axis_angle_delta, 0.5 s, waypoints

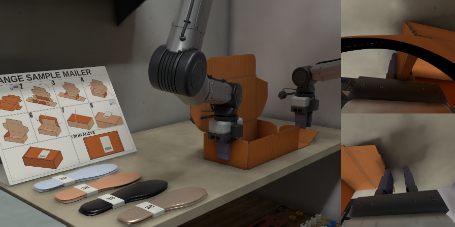R 314 -353 842, 0 -1 -100, 25 -97 1, 28. L 197 94 830, 0 1 -100, 25 -97 -1, 9. Base. Camera -761 857 1193, 84 -51 -20, -52 -85 -1

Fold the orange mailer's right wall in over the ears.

right position: -0.9 3.8 3.6; rotation: 0.96 0.28 0.01 0.9; gripper: 3.0
left position: 0.0 0.0 -0.7; rotation: -0.94 0.32 -0.08 0.5; gripper: 0.0
base: 0.0 0.0 0.0
